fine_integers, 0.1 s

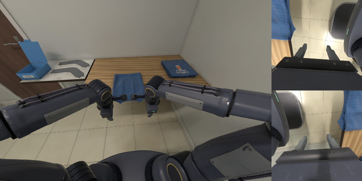R 346 -114 91, 17 0 -99, 99 0 17, 70. L 346 102 91, 17 0 -99, -99 0 -17, 69. Base. Head -6 45. Camera 52 -9 555, 70 -7 -71, -11 -99 0
34578,-11355,9137,21304,21331,1867,6966,34621,10242,9106,-21341,21317,-1854,6916,0,0,0,-1065,7871

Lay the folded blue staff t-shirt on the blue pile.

34985,-11349,9010,21068,21096,2298,6966,35028,10249,8981,-21107,21084,-2291,6916,-10,1,0,-1042,7864
